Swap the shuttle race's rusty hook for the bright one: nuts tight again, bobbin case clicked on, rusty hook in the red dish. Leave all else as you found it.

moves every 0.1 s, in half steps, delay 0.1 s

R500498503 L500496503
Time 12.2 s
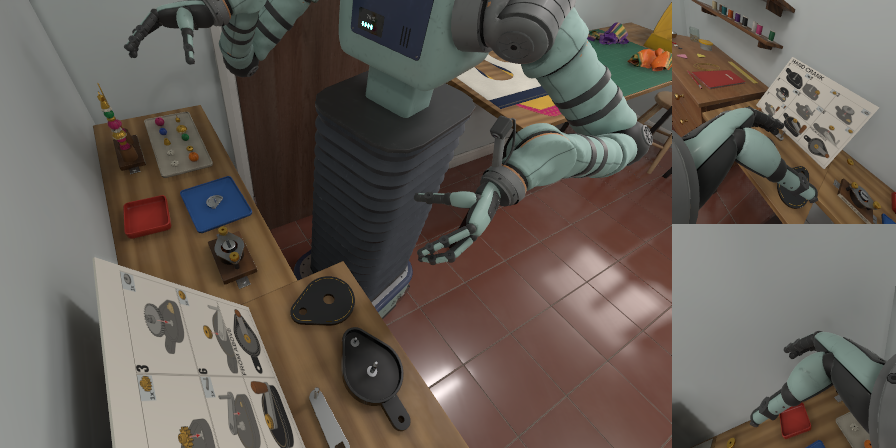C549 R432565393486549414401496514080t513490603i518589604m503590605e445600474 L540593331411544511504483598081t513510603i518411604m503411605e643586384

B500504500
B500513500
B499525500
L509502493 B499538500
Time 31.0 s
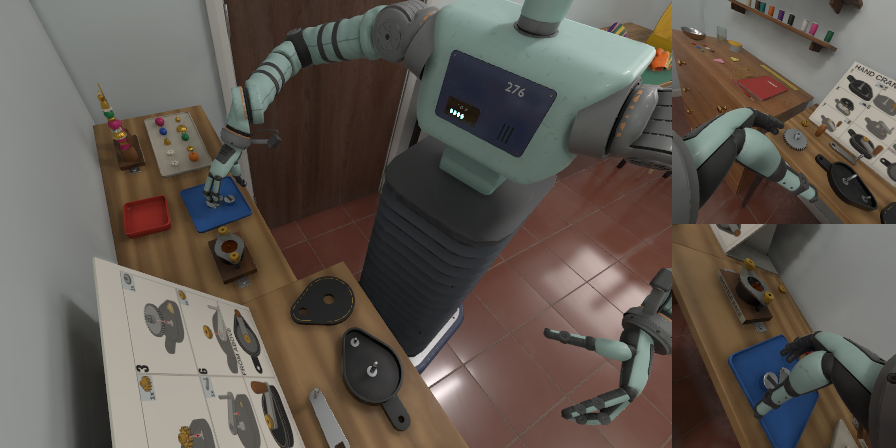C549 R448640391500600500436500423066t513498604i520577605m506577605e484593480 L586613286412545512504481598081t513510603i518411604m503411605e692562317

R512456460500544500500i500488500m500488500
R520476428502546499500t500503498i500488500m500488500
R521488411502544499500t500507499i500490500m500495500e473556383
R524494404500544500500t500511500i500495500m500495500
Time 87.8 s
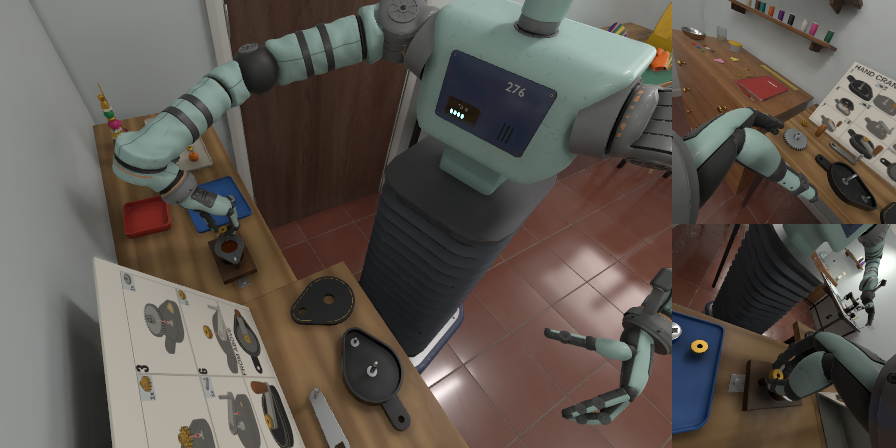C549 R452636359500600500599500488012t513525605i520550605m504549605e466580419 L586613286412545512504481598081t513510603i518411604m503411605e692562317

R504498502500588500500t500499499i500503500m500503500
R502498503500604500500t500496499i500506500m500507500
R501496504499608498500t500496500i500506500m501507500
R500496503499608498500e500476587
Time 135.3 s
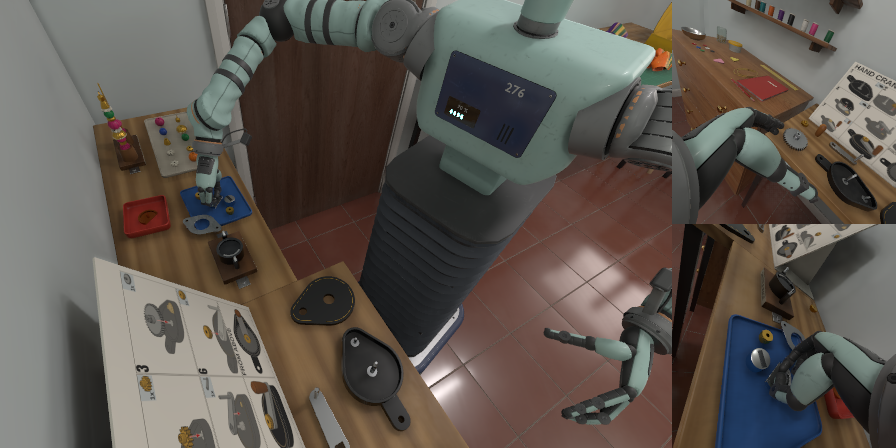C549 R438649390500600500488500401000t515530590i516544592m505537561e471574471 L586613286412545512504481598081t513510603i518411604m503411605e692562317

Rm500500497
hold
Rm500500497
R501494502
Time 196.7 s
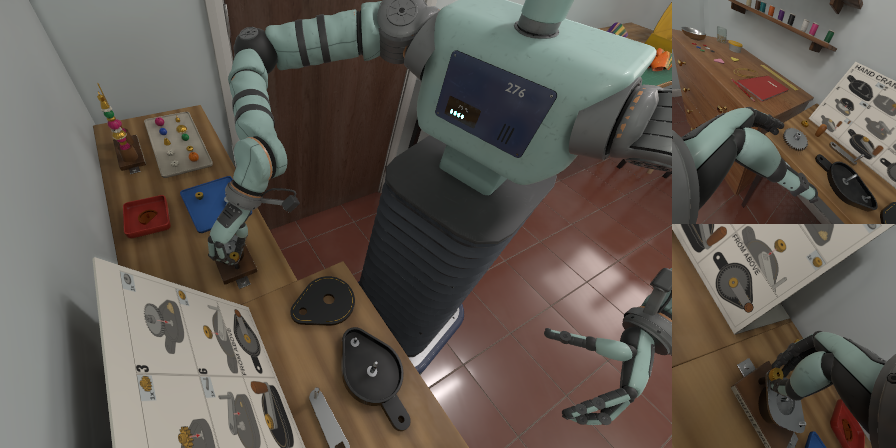C549 R460636344500600500423500437008t508528604i521550606m505549604e464579431 L586613286412545512504481598081t513510603i518411604m503411605e692562317

R502496499500568500500t510520492i497489495
R502496499500566500500t512520492
R502496499502548499500
Rt514519493i497489496m499497499
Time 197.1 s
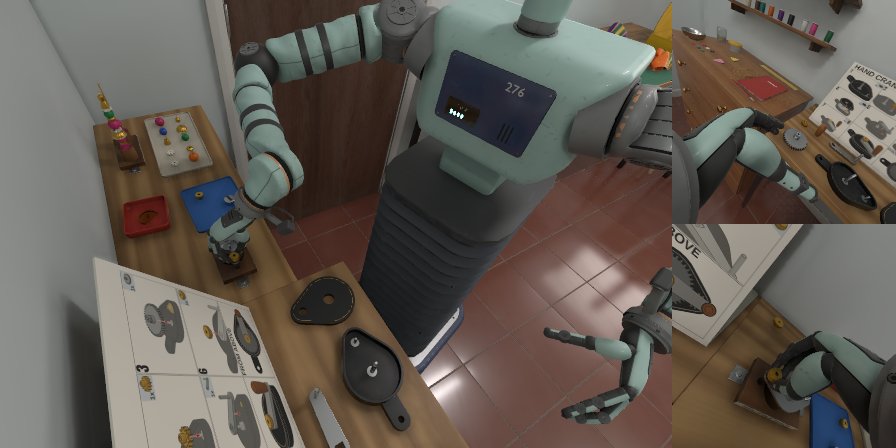C549 R460637344500600500403500476005t506530603i521549605m505547603e466582422 L586613286412545512504482598081t513510603i518411604m503411605e691562317

R503496498500504500500
Rt516519492
Rt513518493m500498499
Rt507508498i499495498m500499500
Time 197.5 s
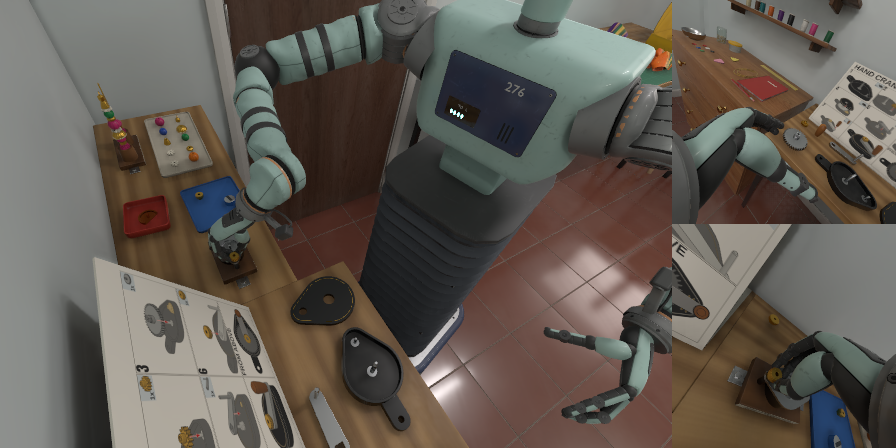C549 R460636344500600500402500478005t506530603i521549605m504547603e466582422 L586613286412545512504482598081t513510603i518411604m503411605e692562317

R500494497t500499500i500500499m500501500
Rt500499500i500501500
Rt501499500i500502500m500502500
Rt502499500i500503500m500503500
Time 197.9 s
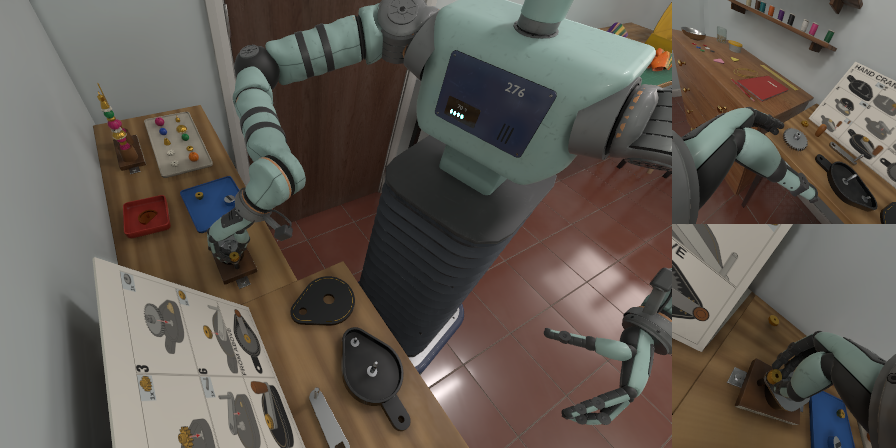C549 R460636344500600500402499478010t504527603i521550605m505548604e466582421 L586613286412545512504481598081t513510603i518411604m503411605e692562317

Rt502497500i500504500m500505500
Rt506492500i500508500m500510501
Rt508492500m501508501
Rt507495501m501506501
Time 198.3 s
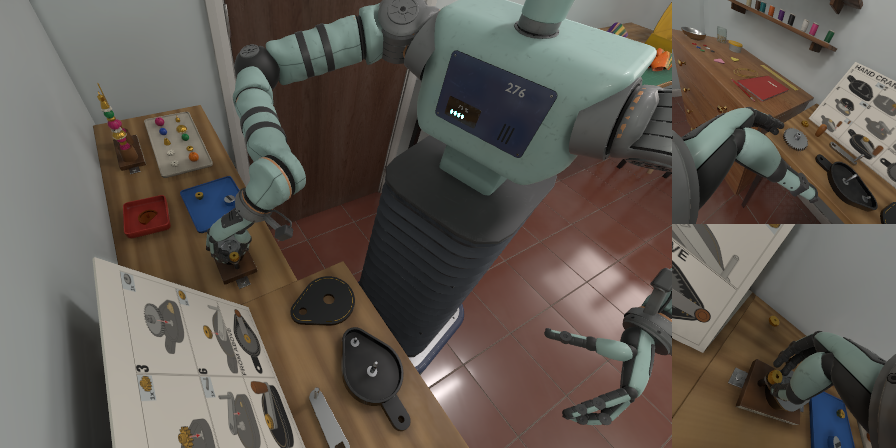C549 R460636343500600500402500478021t508522604i521556605m505555604e466582421 L586613286412545512504481598081t513510603i518411604m503411605e692562317

R502496503t503498501i499502500
R502488503m500502501
R499482506
R489484522500492500500
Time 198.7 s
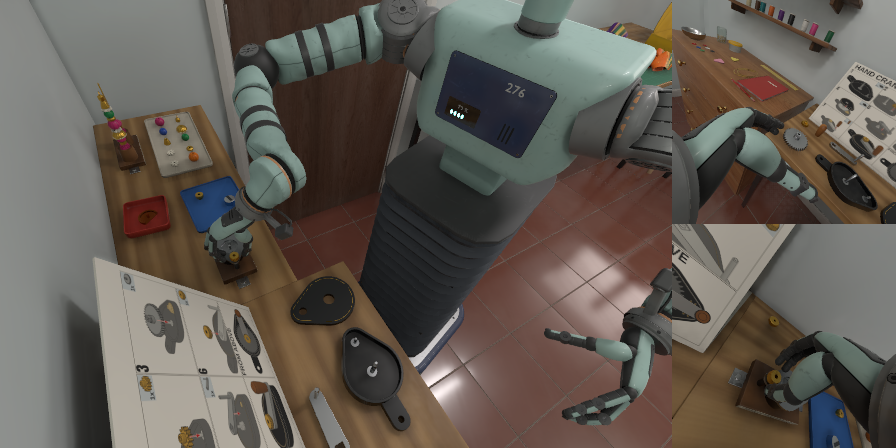C549 R460634344500600500402500478028t512518605i520559605m505559605e465581422 L586613286412545512504481598081t513510603i518411604m503411605e692562317

R479492537500484500500
R466498557500478500500e489480573
R458498572500472500500
R451498583502470499500
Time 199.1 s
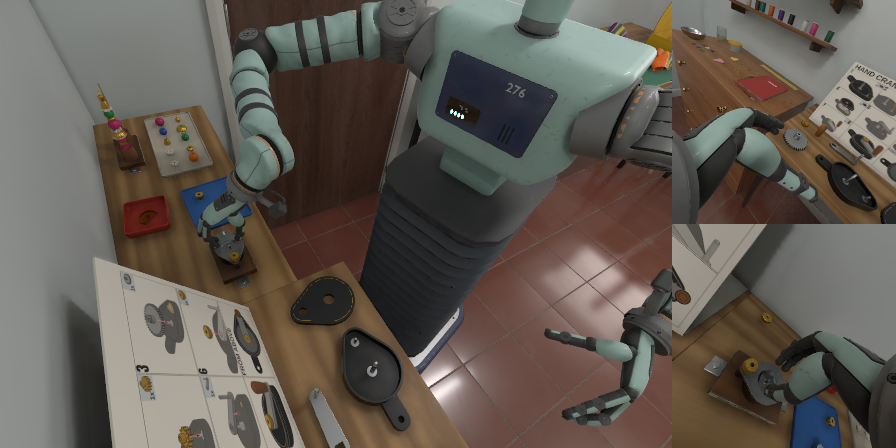C549 R455634353500600500406500465028t512518605i520559605m505560605e464578432 L586613286412545512504481598081t513510603i518411604m503411605e692562317

R449498590502470499500
R445496592499470498500
R445496592500468500500
R445496592500468500500
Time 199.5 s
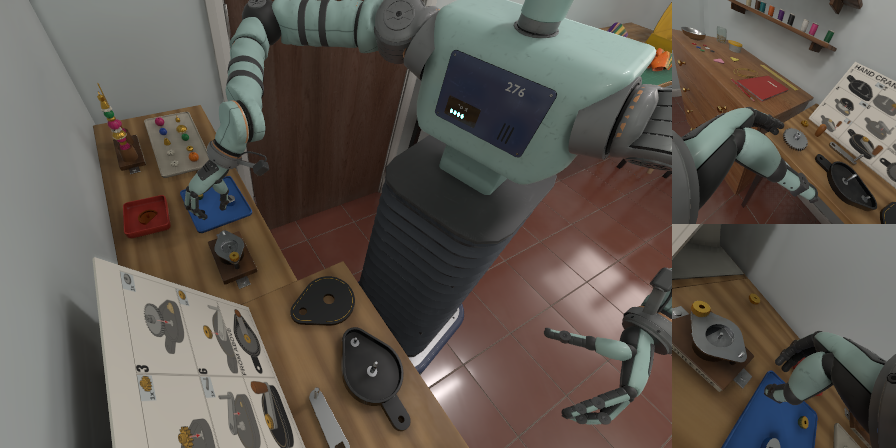C549 R443634372501600500417501444028t512518605i520559605m505560605e465570455 L586613286412545512504481598081t513510603i518411604m503411605e692562317

R447498591500470500500
R450502585500470500500
R457506575499470498500
R472520548500474500500
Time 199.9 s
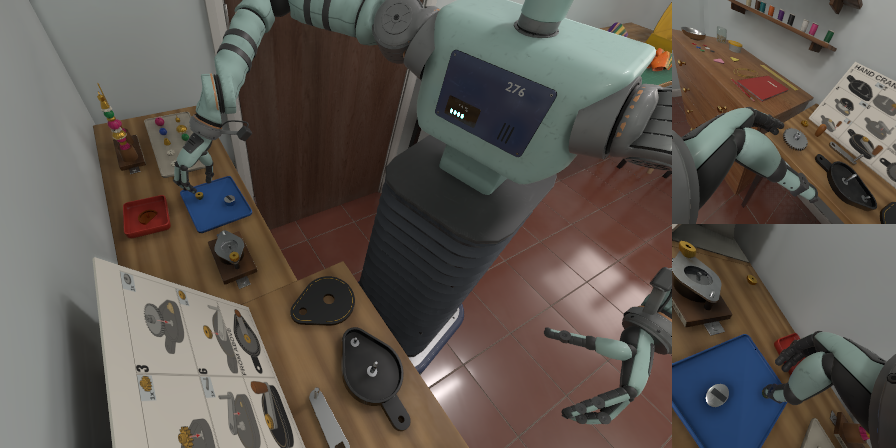C549 R431635394501600501434501425028t512518605i520559605m505560605e471559472 L586613286412545512504481598081t513510603i518411604m503411605e691562317

R486534521501478502500
R495530507500482500500
R501518502500488500500
hold
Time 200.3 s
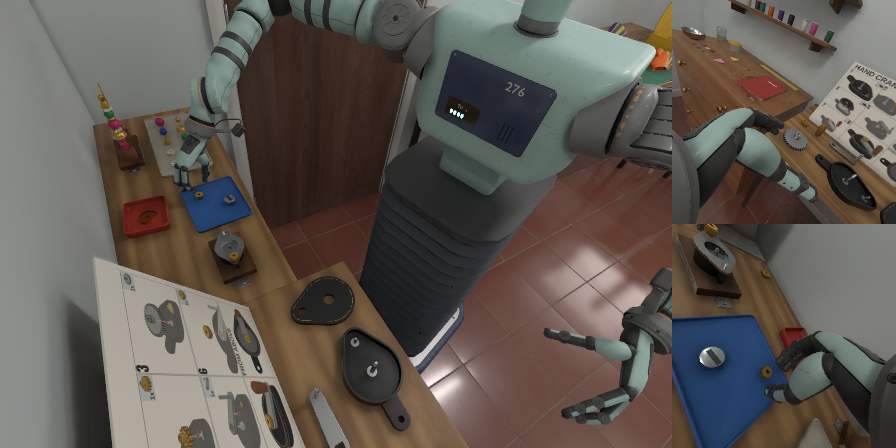C549 R428641396501600501444501417028t512518605i520559605m505560605e471560472 L585613286412545512504481598081t513510603i518411604m503411605e691562317

hold
hold
R501498502
hold
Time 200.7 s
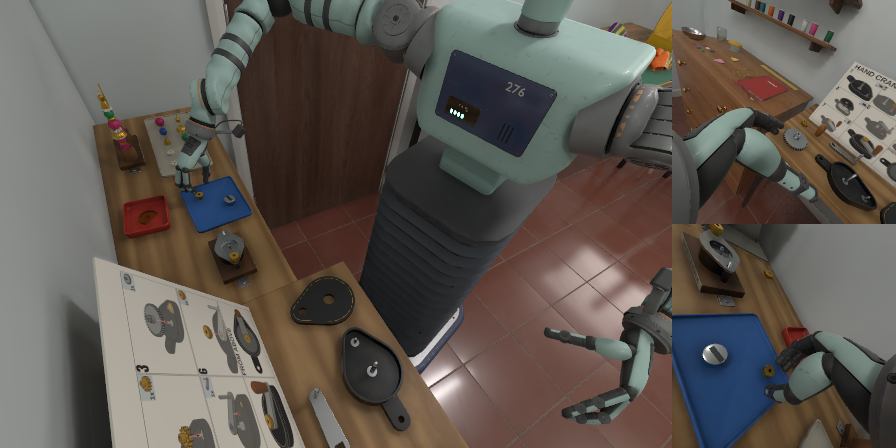C549 R429641396500600501445501416028t512518605i520559605m505560605e471561472 L586613286412545512504481598081t513510603i518411604m503411605e691562317

hold
R503502490
R503508482498498501500
R502514486
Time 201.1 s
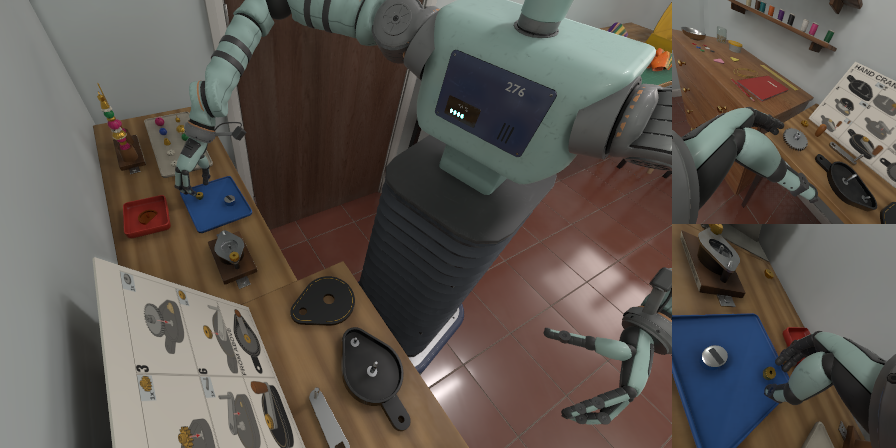C549 R429643394500600501446501416028t512518605i520559605m505560605e470563470 L586613286412545512504481598081t513510603i518411604m503411605e691562317

R500516497500500500500t500504500i500498500m500497500
R501510502t500506500i500496500m500495500
R501504502m500494500
Rt500505500i500496500m500494500
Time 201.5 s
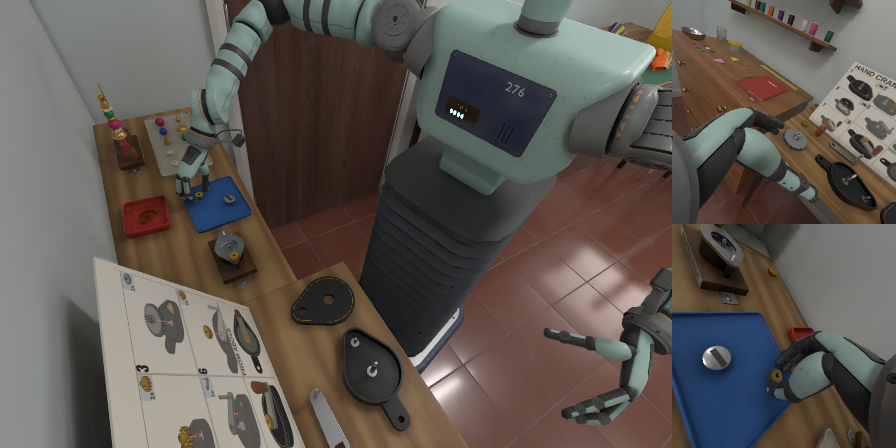C549 R429646394500600501446501416020t512523605i520556605m505556606e470565469 L586613286412545512504482598081t513510603i518411604m503411605e692562317

R501500502t500504500i500496500m500494500
Rt500505500i500496500m500494500
R503500500t500503500i500496500m500499500
Rt500500499i500496500
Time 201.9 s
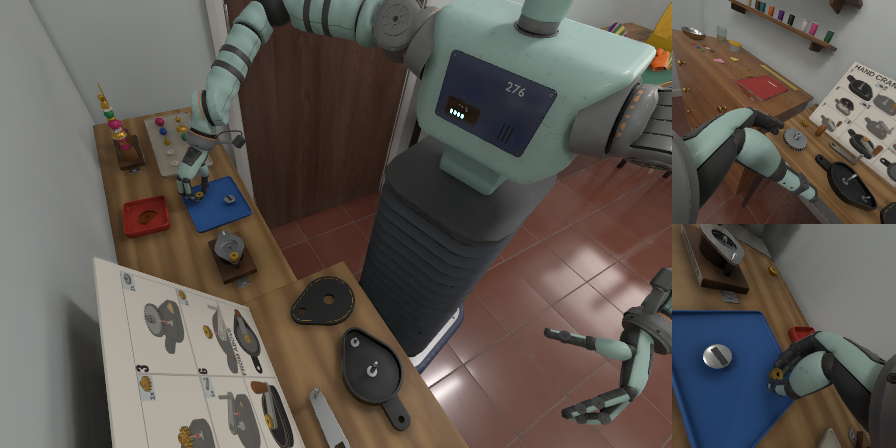C549 R429646394500600501446501416013t512526605i520552605m505551606e470565469 L586613286412545512504481598081t513510603i518411604m503411605e691562317

R501498502t500503499i501500500m500498499
Rt501508498i500499499m500494498
Rt501512497i499497498m500493497
Ri499496499
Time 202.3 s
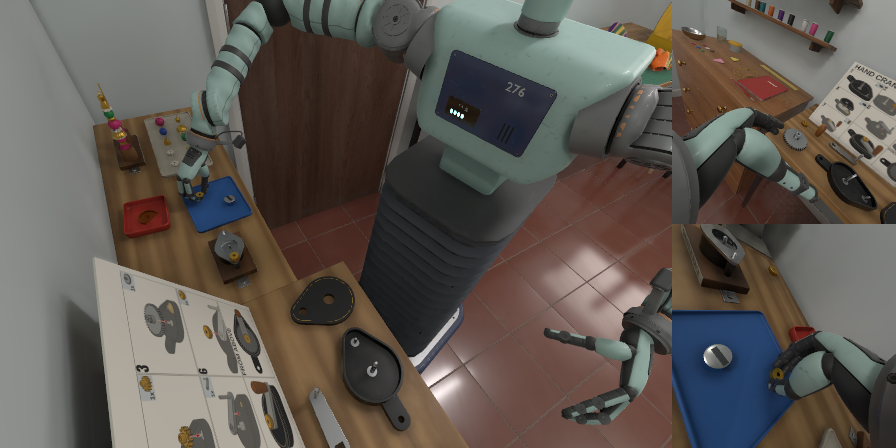C549 R429647394500600501446501416011t513527604i520552605m505550606e470565469 L586613286412545512504481598081t513510603i518411604m503411605e691562317

R501492502
R503488500
R503482500t501511497i499495499
R501478502500496500500
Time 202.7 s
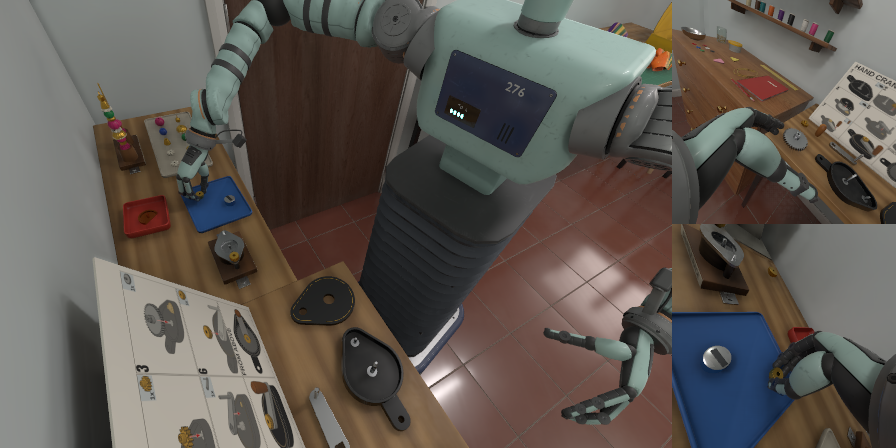C549 R429645394500600501446501416011t513527604i520552605m506550605e470565469 L586613286412545512504481598081t513510603i518411604m503411605e691562317

R500472503500480500500i499495498
R501466502500460500500
R503454495500440500500
R509448485500426500500t501512496
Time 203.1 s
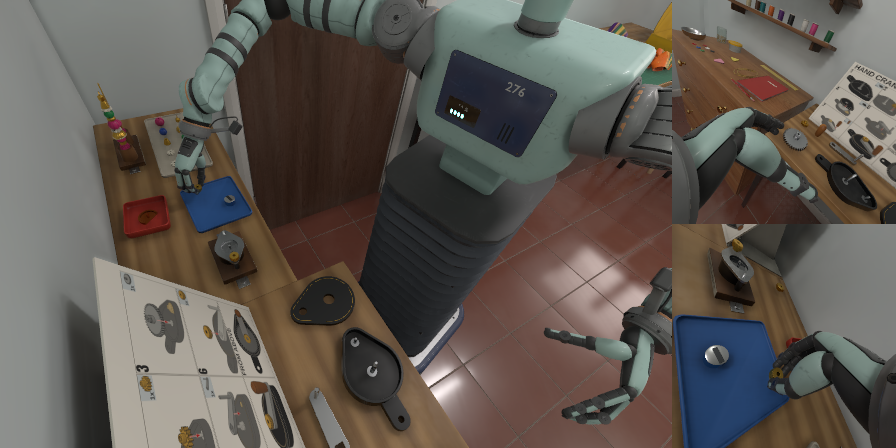C549 R429639394500600501465501406011t513527605i520551605m506550605e470562470 L586613286412545512504481598081t513510603i518411604m503411605e692562317

R527462463499418498500t501514495i499494498m499493497
R540482445499416498500e479536448
R544492437499418498500e476536432
R544496434500420500500e478538421
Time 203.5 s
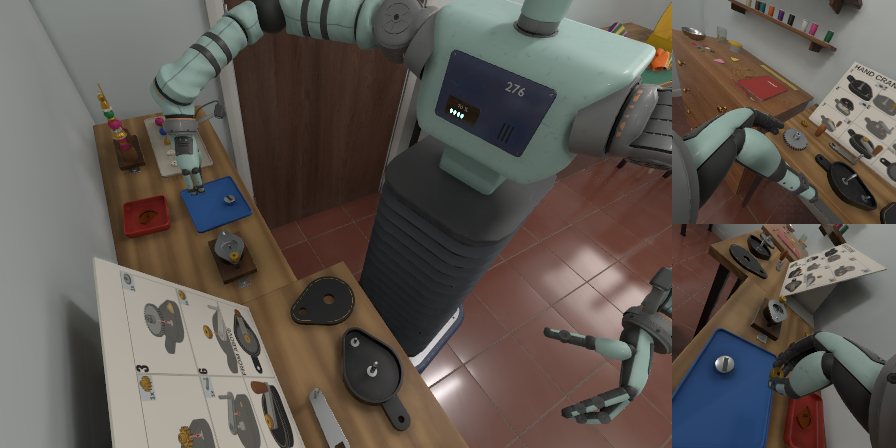C549 R436633383500600500534500406010t513528604i520552605m505550605e466569460 L586613286412545512504482598081t513510603i518411604m503411605e691562317

R544498437500420500500t501513496e481534408
R545496438500420500500
R544496439500420500500
R539496443500420500500
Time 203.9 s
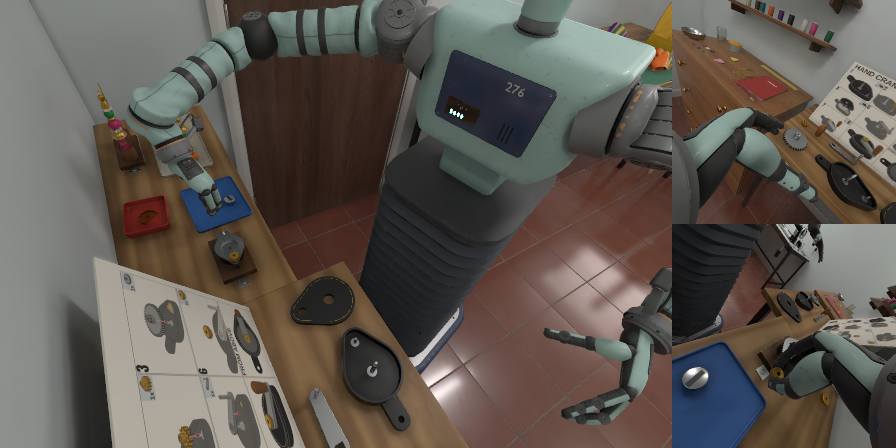C549 R445633368500600500582500443010t513528604i520552605m505550605e463576439 L586613286412545512504482598081t513510603i518411604m503411605e692562317

R534498453501430502500
R528498465501442502500
R520496477500456500500t501511497i499494498m500494498
R513496487500472500500t501509497i499495498m500495498
